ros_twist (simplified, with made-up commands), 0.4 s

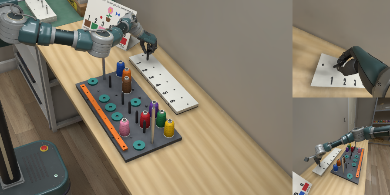R 707 -65 882, -1 0 -100, 97 -23 -1, 5, tips 15 35 124, 23 55 126, 6 55 126, -10 41 61, -21 40 55. Base. Camera -129 -1621 2140, 35 66 -67, 89 -45 2

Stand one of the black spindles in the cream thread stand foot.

twist: {linear: {x: -0.002, y: 0.003, z: -0.012}, angular: {x: 0.00, y: 0.00, z: 0.00}}
gripper: {position: 0.000}
thumb: {thumb_x: 0.000, thumb_y: 0.000, thumb_z: 0.000}
index: {index_x: 0.000, index_y: 0.000, index_z: 0.000}
middle: {middle_x: 0.000, middle_y: 0.000, middle_z: 0.000}
ring: {ring_x: 0.000, ring_y: 0.000, ring_z: 0.000}
little: {little_x: 0.000, little_y: 0.000, little_z: 0.000}
cmd_vel: {linear: {x: 0.000, y: 0.000}, angular: {z: 0.000}}
